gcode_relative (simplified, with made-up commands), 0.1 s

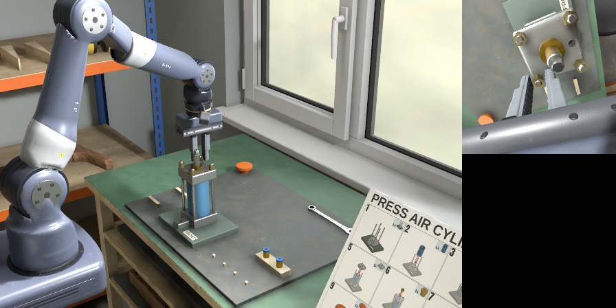R 501 55 195, -1 1 -100, -100 8 1, 20. Base. Camera -233 -1166 826, 52 76 -40, 82 -57 -2

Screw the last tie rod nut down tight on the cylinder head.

G91 G1 X-0.3 Y0.0 Z0.2 A0.1 B0.1 C12.4 S20.0
